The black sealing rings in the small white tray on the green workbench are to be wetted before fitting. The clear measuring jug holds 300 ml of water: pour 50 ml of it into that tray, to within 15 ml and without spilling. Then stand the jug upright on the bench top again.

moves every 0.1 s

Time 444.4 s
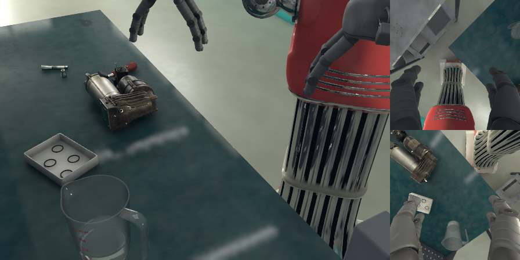C536 R489596461500600500596500471126t518426647i518574647m482574647r482426647e472552540 L566585388500600500404500529126t518574647i518426647m482426647r482574647e644540407

R500499501 L500499501
R499499501499498500500
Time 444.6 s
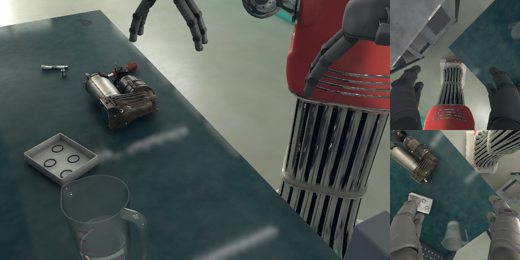C536 R489596461500600500596500471126t518426647i518574647m482574647r482426647e472552540 L566585388500600500404500529126t518574647i518426647m482426647r482574647e644540407

R497499500497494499500
R495500500495489498500
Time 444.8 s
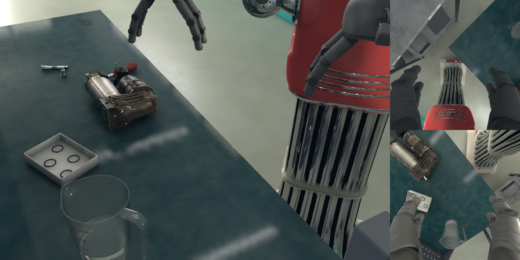C536 R488596461501600497597498477126t518426647i518574647m482574647r482426647e471554541 L566585388500600500404500529126t518574647i518426647m482426647r482574647e644540407

R493500501494485497500
R492500501493482498500e494523508
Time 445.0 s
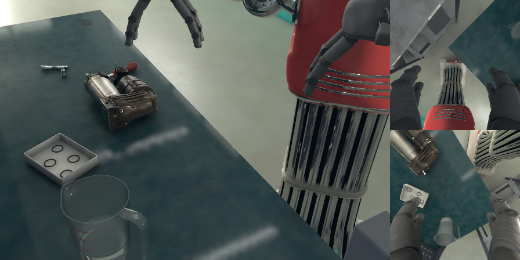C536 R486597461504600493599495489126t518426647i518574647m482574647r482426647e469560541 L565585388500600500404500529126t518574647i518426647m482426647r482574647e644540407

R491500500492482498500e498517510
R492500500492482499500e500513512
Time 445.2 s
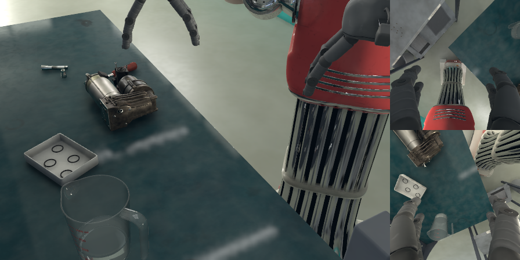C536 R485597460506599489600494499126t518426647i518574647m482574647r482426647e468564544 L565585388500600500404500529126t518574647i518426647m482426647r482574647e644540407

R491500500491483499500e500515512
R490501500491483499500e500516511
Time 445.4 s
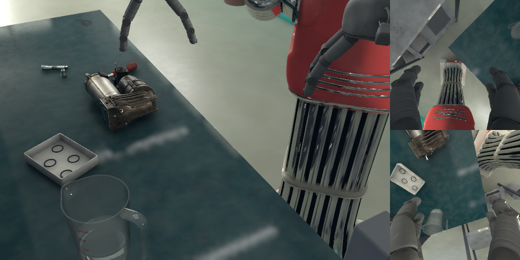C536 R483597460510598482598493516126t518426647i518574647m482574647r482426647e468567546 L566585388500600500404500529126t518574647i518426647m482426647r482574647e644540407

R491500500490483500500
R492500500490484501500
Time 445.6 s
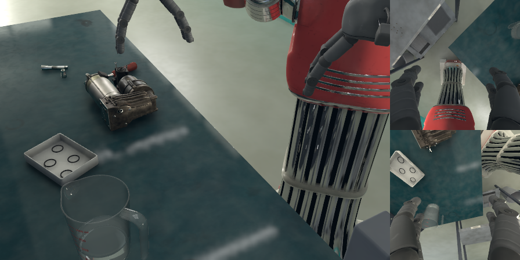C536 R481597460512596476596495529126t518426647i518574647m482574647r482426647e468570549 L565585388500600500404500529126t518574647i518426647m482426647r482574647e644540407

R492500500489484501500 L501498501
R491501500489484501500
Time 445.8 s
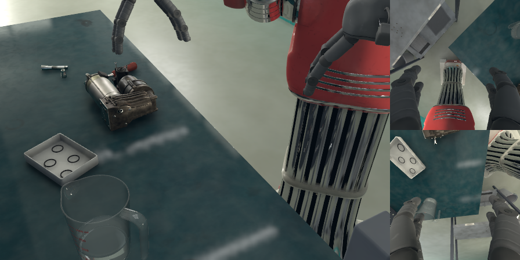C536 R479598459514595472593497537126t518426647i518574647m482574647r482426647e470571553 L566585388500600500404500529126t518574647i518426647m482426647r482574647e644540407

R491501499489484501500
R491500499489484502500
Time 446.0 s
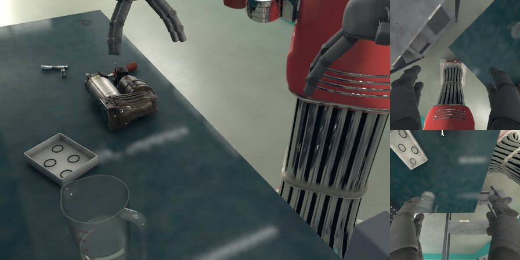C536 R477598459518592465586502550126t518426647i518574647m482574647r482426647e471572556 L566585388500600500404500529126t518574647i518426647m482426647r482574647e644540407

R491500499488485503500
R491501499487485503500
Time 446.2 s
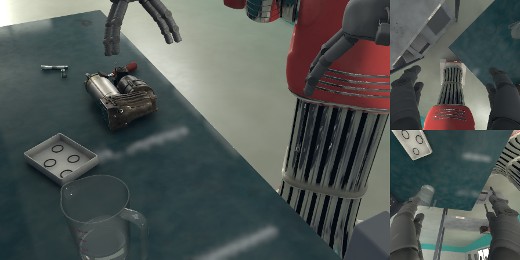C536 R475598458520589459580509559126t518426647i518574647m482574647r482426647e473573559 L566585388500600500404500529126t518574647i518426647m482426647r482574647e644540407

R492501499486486503500
R492501499486486503500
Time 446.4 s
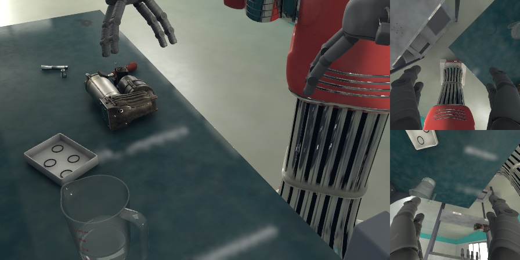C536 R473599457523584452573517566126t518426647i518574647m482574647r482426647e475574562 L566585388500600500404500529126t518574647i518426647m482426647r482574647e644540407

R492500498486487504500
R491501497485487504500
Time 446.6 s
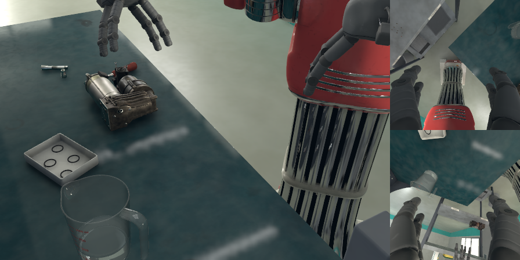C536 R472599457526580446566527570126t518426647i518574647m482574647r482426647e476576564 L566585388500600500404500529126t518574647i518426647m482426647r482574647e644540407

R492501498485488505500
R492501497485489505500
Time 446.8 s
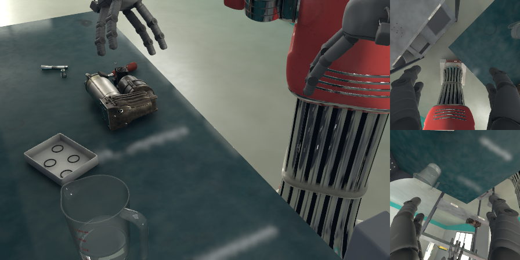C536 R470599456529574439558537572126t518426647i518574647m482574647r482426647e477578566 L566585388500600500404500529126t518574647i518426647m482426647r482574647e644540407

R492501497485490506500
R492502496484491506500
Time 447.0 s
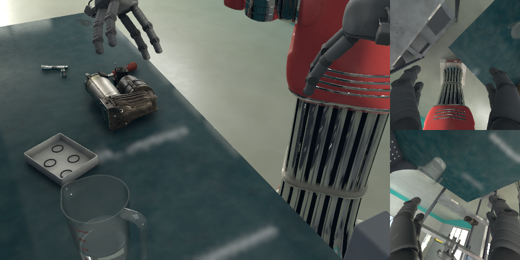C536 R469600455530570435553544572126t518426647i518574647m482574647r482426647e478580568 L566585388500600500404500529126t518574647i518426647m482426647r482574647e644540407

R493502496483491507500
R493502496483492508500
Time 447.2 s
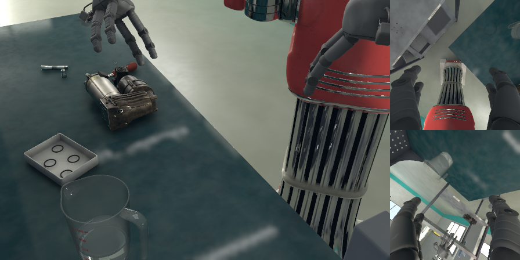C536 R467600453531561427544558568126t518426647i518574647m482574647r482426647e479583570 L566585388500600500404500529126t518574647i518426647m482426647r482574647e644540407

R493502495484493509500
R494503494484494510500
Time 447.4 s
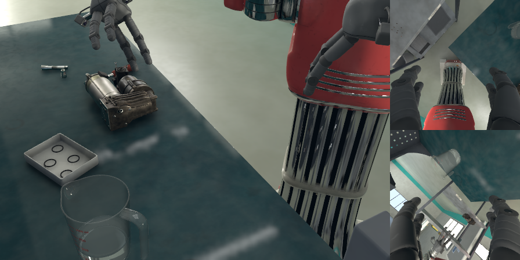C536 R465601452531554422536569563126t518426647i518574647m482574647r482426647e480586571 L566585388500600500404500529126t518574647i518426647m482426647r482574647e644540407

R495503494484496510500e504518505
R495503493485497511500
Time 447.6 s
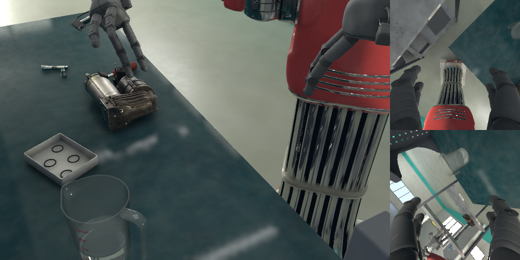C536 R464601450530547417529579555126t518426647i518574647m482574647r482426647e481589572 L566585388500600500404500529126t518574647i518426647m482426647r482574647e644540407

R496503493485498512500
R497504492486499513500
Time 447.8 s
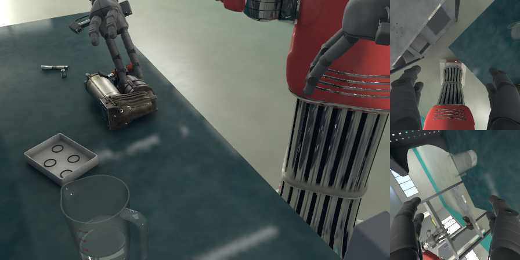C536 R463602448527540413521586546126t518426647i518574647m482574647r482426647e481593573 L566585388500600500404500529126t518574647i518426647m482426647r482574647e644540407

R498504492487500514500
R498504491488501516500
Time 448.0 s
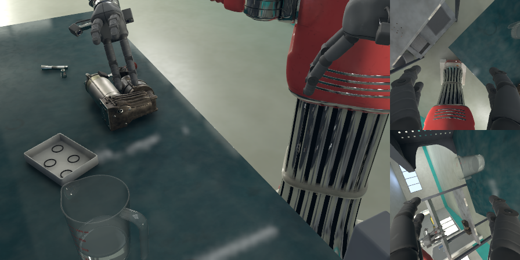C536 R462603446523535409511592538126t518426647i518574647m482574647r482426647e482596574 L566585388500600500404500529126t518574647i518426647m482426647r482574647e644540407

R499504491489502516500
R500505490490503517500
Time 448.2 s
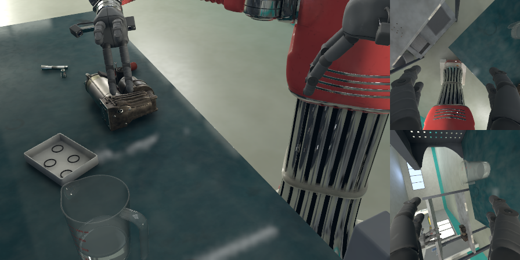C536 R462604444517530406500595530126t518426647i518574647m482574647r482426647e483598574 L566585388500600500404500529126t518574647i518426647m482426647r482574647e644540407

R501505490492503517500
R502505490494504518500
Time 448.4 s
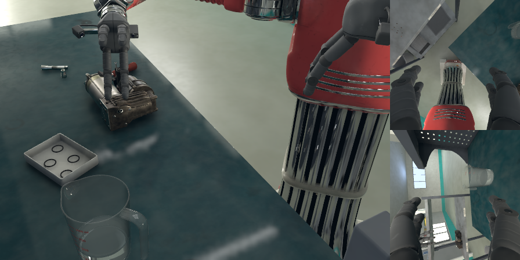C536 R462605442513527405491596526126t518426647i518574647m482574647r482426647e484600575 L566585388500600500404500529126t518574647i518426647m482426647r482574647e644540407

R502506490495505519500
R502507490496505519500e499494500
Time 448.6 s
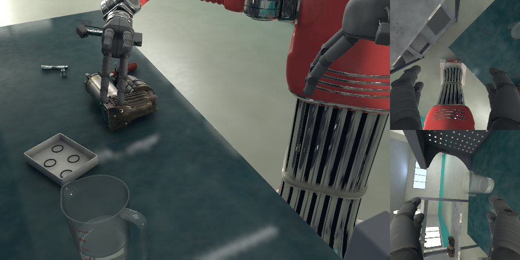C536 R462607439504524403476594522126t518426647i518574647m482574647r482426647e484599575 L566585388500600500404500529126t518574647i518426647m482426647r482574647e644540407

R502507490497504519500
R502505491499503515500
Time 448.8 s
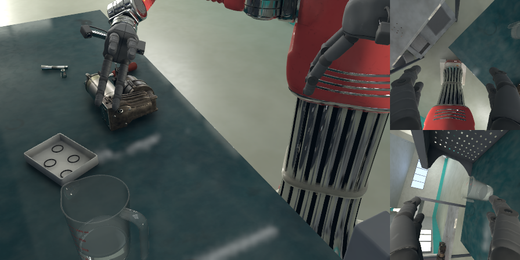C536 R462609437498522403464591521126t518426647i518574647m482574647r482426647e483597575 L566585388500600500404500529126t518574647i518426647m482426647r482574647e644539407

R502503495500503509500
R502501497500502506500
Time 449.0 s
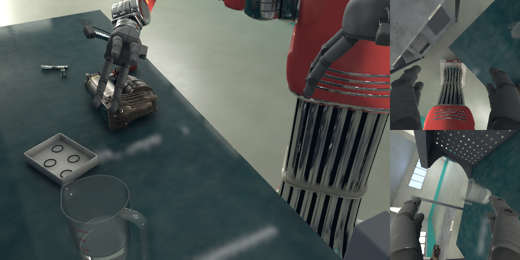C536 R463609436495522403459588522126t518426647i518574647m482574647r482426647e482591574 L566585388500600500404500529126t518574647i518426647m482426647r482574647e644539407

R501501499500502505500
R500501499500501505500
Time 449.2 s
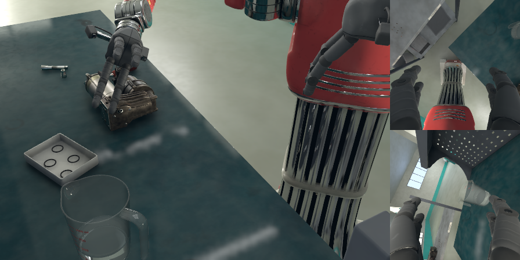C536 R463610436493522403456587523126t518426647i518574647m482574647r482426647e482585573 L566585388500600500404500529126t518574647i518426647m482426647r482574647e644539407

R502501498500501504500e497464489
R501500498500501504500e498453486
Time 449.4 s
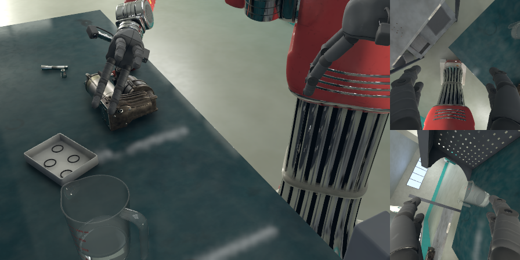C536 R463610435492522403454586523126t518426647i518574647m482574647r482426647e481580572 L566585388500600500404500529126t518574647i518426647m482426647r482574647e644540407

R501501497500501505500e498448482
R504502495500501508500
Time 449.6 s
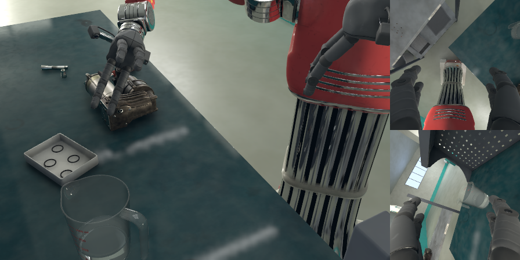C536 R463610434491521403450584523126t518426647i518574647m482574647r482426647e481569568 L566585388500600500404500529126t518574647i518426647m482426647r482574647e644540407

R504506493501502512500e494464473
R504508491503504515500e492472472
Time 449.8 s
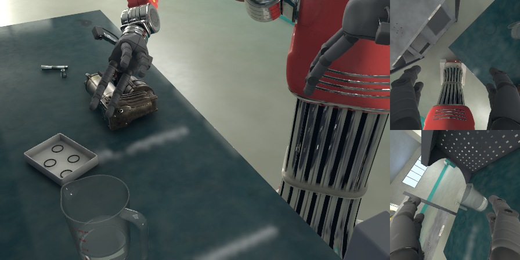C536 R464612432487522403443578525126t518426647i518574647m482574647r482426647e480560562 L566585388500600500404500529126t518574647i518426647m482426647r482574647e644540407

R504509490504504517500e491476468
R505511489505504518500e490478464
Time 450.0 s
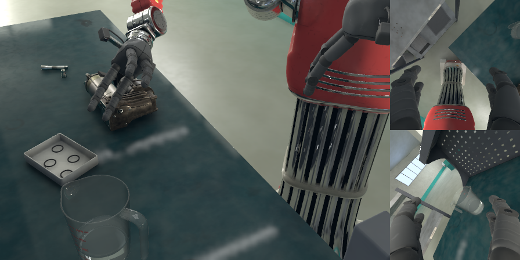C536 R465614430481523404434569530126t518426647i518574647m482574647r482426647e478555556 L566585388500600500404500529126t518574647i518426647m482426647r482574647e644540407

R506512488505504519500e488484462
R506513488506505518500
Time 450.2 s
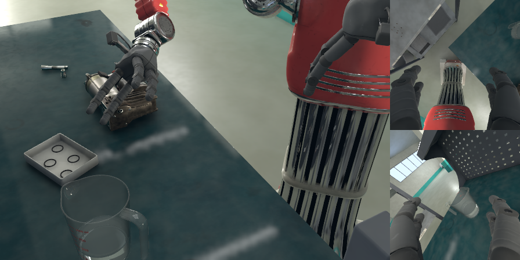C536 R465616428476523406428561533126t518426647i518574647m482574647r482426647e475551548 L566585388500600500404500529126t518574647i518426647m482426647r482574647e644540407

R506514489507504518500
R506515488508504518500
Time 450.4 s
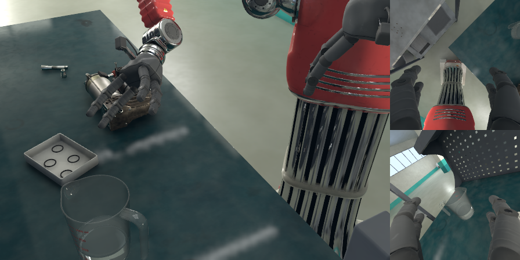C536 R467620425469525408421547540126t518426647i518574647m482574647r482426647e473550540 L566585388500600500404500529126t518574647i518426647m482426647r482574647e644540407

R507516487509504517500
R508517487509504517500
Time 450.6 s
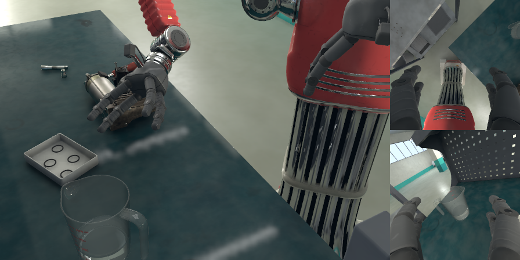C536 R468624422462527411417533545126t518426647i518574647m482574647r482426647e470552533 L566585388500600500404500529126t518574647i518426647m482426647r482574647e644540407

R507518487509503516500
R507519488509503514500
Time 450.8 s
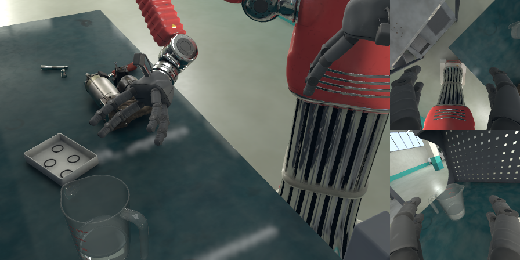C536 R469628419457528414415521549126t518426647i518574647m482574647r482426647e466556526 L566585388500600500404500529126t518574647i518426647m482426647r482574647e644540407

R506519488508503512500
R506519489507502509500
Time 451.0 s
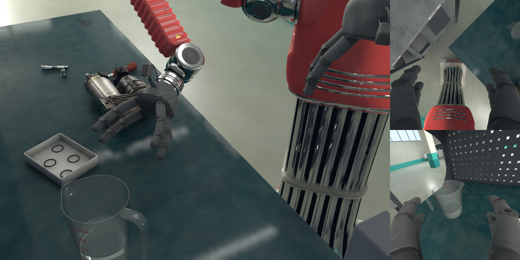C536 R470633417453529417415511552126t518426647i518574647m482574647r482426647e463562520 L566585388500600500404500529126t518574647i518426647m482426647r482574647e644540407

R505519490506502508500
R505517490505501507500
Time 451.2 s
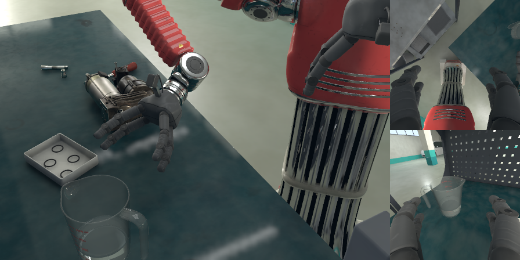C536 R471637415450530419416504554126t518426647i518574647m482574647r482426647e461567514 L566585388500600500404500529126t518574647i518426647m482426647r482574647e644540407

R505516491504501504500
R505511494502500502500
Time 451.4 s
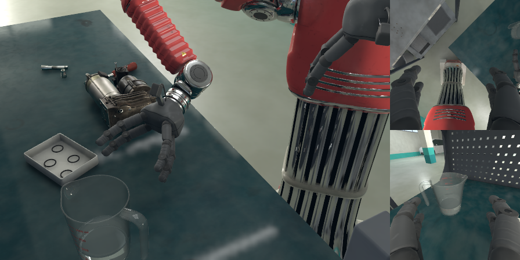C536 R472641413448531420416500554126t518426647i518574647m482574647r482426647e461568507 L566585388500600500404500529126t518574647i518426647m482426647r482574647e644539407

hold
hold
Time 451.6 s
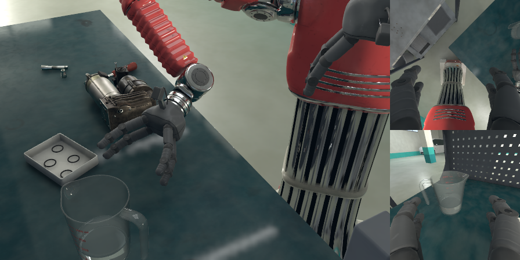C536 R472641412448531420416500554126t518426647i518574647m482574647r482426647e461568505 L566585388500600500404500529126t518574647i518426647m482426647r482574647e644540407

hold
hold
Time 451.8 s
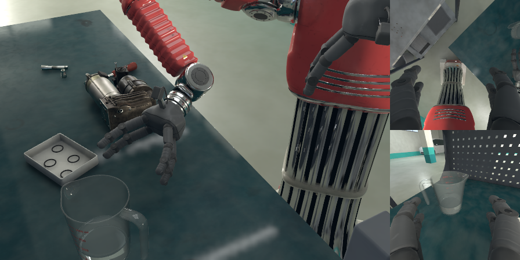C536 R472641412448531420416500554126t518426647i518574647m482574647r482426647e461568505 L566585388500600500404500529126t518574647i518426647m482426647r482574647e644540407

R500499500
R501500500
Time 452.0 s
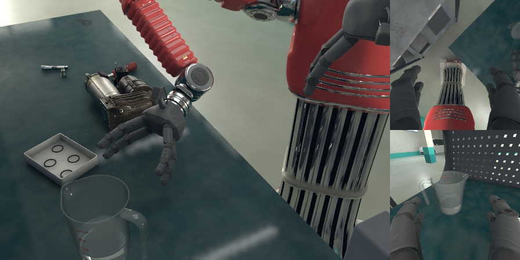C536 R472641412449531420416500554126t518426647i518574647m482574647r482426647e461568505 L566585388500600500404500529126t518574647i518426647m482426647r482574647e644540407

R507503496
R510507490
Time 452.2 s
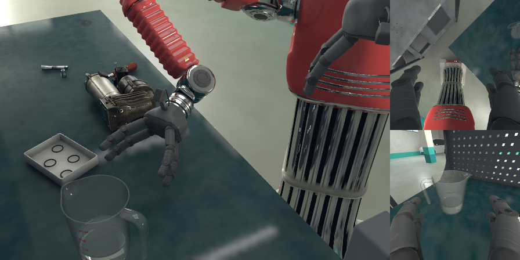C536 R474643411449531420416500554126t518426647i518574647m482574647r482426647e462568503 L566585388500600500404500529126t518574647i518426647m482426647r482574647e644540407

R501512480
R489516472
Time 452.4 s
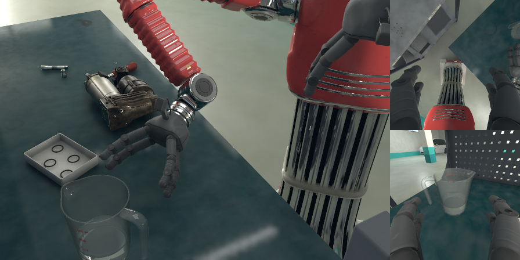C536 R473646406448531420416500554126t518426647i518574647m482574647r482426647e463569496 L566585388500600500404500529126t518574647i518426647m482426647r482574647e644540407

R482516469
R481513469500499500500
